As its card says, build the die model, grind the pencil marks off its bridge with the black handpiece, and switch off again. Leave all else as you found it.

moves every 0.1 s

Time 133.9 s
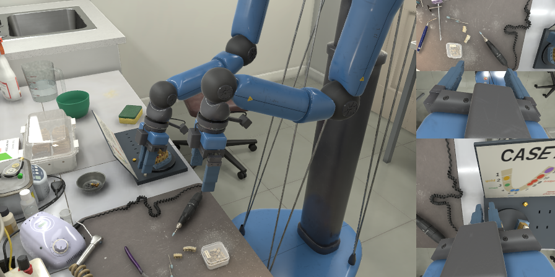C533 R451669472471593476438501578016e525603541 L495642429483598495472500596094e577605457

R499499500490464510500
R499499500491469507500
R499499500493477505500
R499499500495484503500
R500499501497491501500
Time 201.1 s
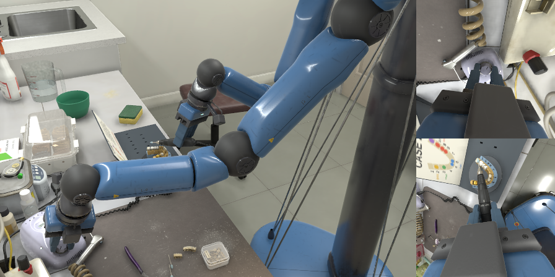C533 R478654484462592496552525582026e558637528 L415669401460590517417472452027e514616417

L500500500508485494500
L500500500505490496500
L500500500503494498500
L500500500502496499500
hold
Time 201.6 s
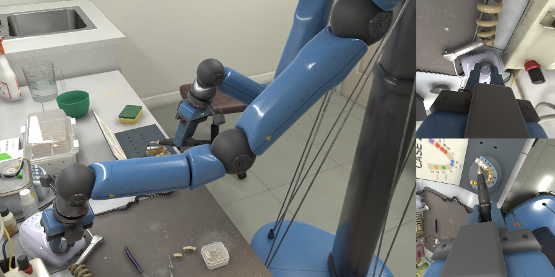C533 R478654484462592496552525582026e558637528 L415669401463591519424482438027e512615416

hold
L499500499501498499513
hold
hold
hold
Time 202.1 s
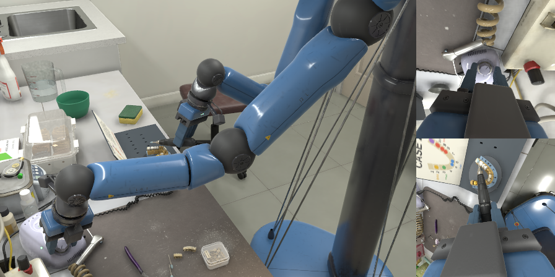C533 R478654484462592496552525582026e558637528 L415669401463591519424483437039e512614416

hold
L501499500
hold
hold
hold
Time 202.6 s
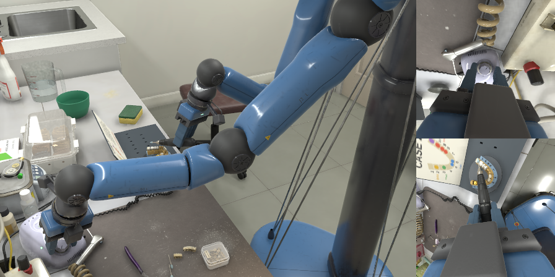C533 R478654484462592496552525582026e558637528 L415669401463591519425483436039e512614416

L503495498
L506491497
L507488496499502500500
L507487497499504501500
L506489500497511503500
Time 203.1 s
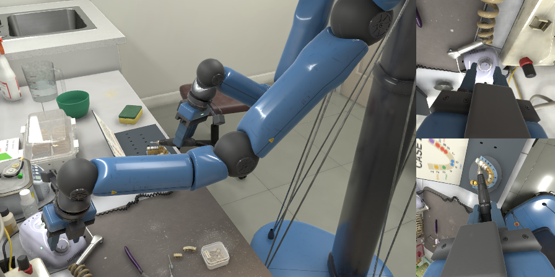C533 R478654484462592496552525582026e558637528 L417664399463591519423482439039e514616416

L505493503494520505500
L504497507492529507500
L504499511490535509500
L504498513488541512500
L504498514486545515500
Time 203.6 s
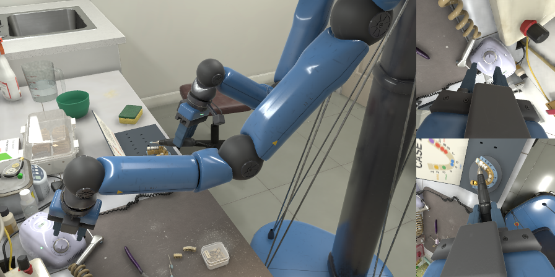C533 R478654484462592496552525582026e558637528 L420662404462588527409459504039e516619416

L504499514485547516500
L504499515485548517500
L504498515485547518500
L504498515484546519500
L504498515484546521500
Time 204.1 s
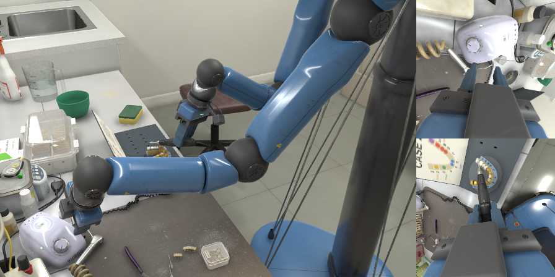C533 R478654484462592496552525582026e558637528 L422661413460584536466450580039e520622418

L504498515484546522500
L504499514485543521500
L504498513485540521500
L503498512486537520500
L503499511488532518500
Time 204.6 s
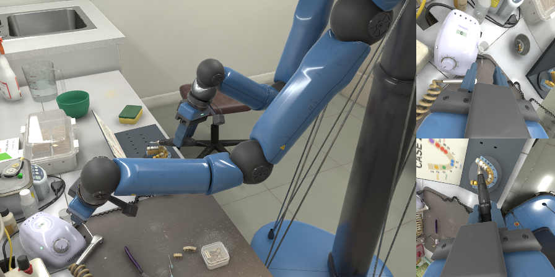C533 R478654484462592496552525582026e558637528 L424661420459579545549478584039e522624420

L503499509491526515500
L502500507493520513500
L501503505494515510500
L501507503496510507500
L501511502498506504500
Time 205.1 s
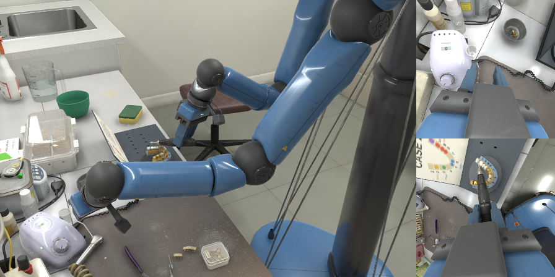C533 R478654484462592496552525582026e558637528 L424662423458577549574498567039e524625420

L501513501
L501509500499501500500
L501505500
L500502500
hold
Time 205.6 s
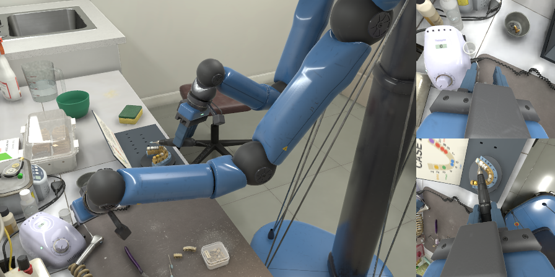C533 R478654484462592496552525582026e558637528 L425667423459577549576500565039e524626421

hold
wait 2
L501501501502499498500
L501503501504499496500
L500505501506499495500
L499506500508499494500
